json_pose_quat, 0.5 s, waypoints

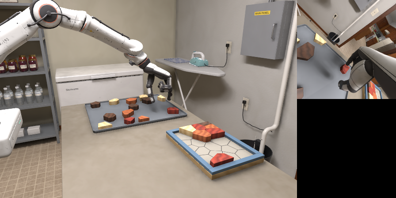R 847 137 923, -1 -24 -97, 100 -4 0, 46, tips 21 20 177, 21 112 178, 9 62 106, -14 57 93, -30 55 85. Base. Camera 382 -844 1283, 35 88 -32, 93 -38 -2
{"arm": {"position": [0.847, 0.137, 0.923], "rotation": [0.081, 0.715, 0.689, -0.087], "gripper": 0.046, "thumb": [0.021, 0.020, 0.177], "index": [0.021, 0.112, 0.178], "middle": [0.009, 0.062, 0.106], "ring": [-0.014, 0.057, 0.093], "little": [-0.030, 0.055, 0.085]}, "base": [0.000, 0.000, 0.000]}

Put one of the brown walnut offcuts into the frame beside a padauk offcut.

{"arm": {"position": [0.845, 0.296, 0.904], "rotation": [0.131, 0.608, 0.776, -0.104], "gripper": 0.047, "middle": [0.008, 0.062, 0.105]}}
